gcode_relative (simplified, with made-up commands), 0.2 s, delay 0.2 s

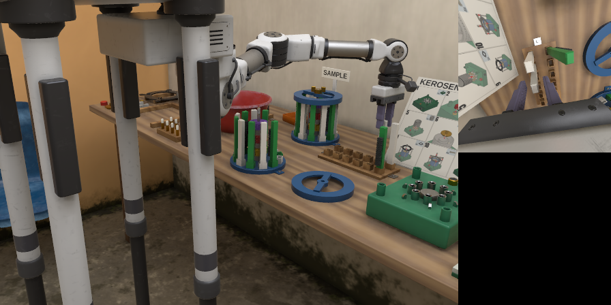R 866 -73 149, -2 0 -100, -100 0 2, 34. Base. Camera -345 -803 558, 59 73 -35, 78 -63 0

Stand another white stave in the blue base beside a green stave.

G91 G1 X0.0 Y0.0 Z0.0 A0.0 B0.0 C0.0 S0.0
